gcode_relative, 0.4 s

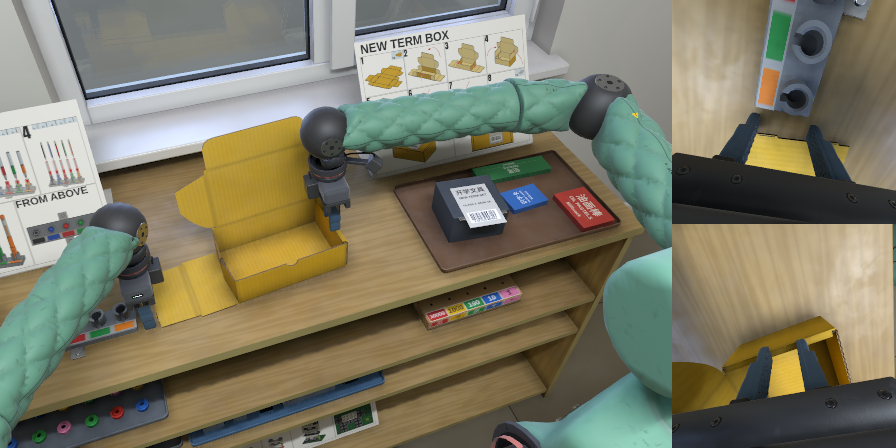R 696 157 83, 0 -5 -100, -100 6 -1, 30. L 654 532 12, 0 1 -100, 100 0 0, 56. Base. Camera -72 435 901, 65 -24 -72, -34 -94 1

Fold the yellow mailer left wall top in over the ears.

T1 G91 G1 X0.0 Y0.0 Z0.0 A0.0 B0.0 C0.0 S30.4
T2 G91 G1 X1.3 Y-4.6 Z5.2 A-0.2 B-0.2 C-2.7 S56.2
M100 (base) 0.0 0.1 0.0
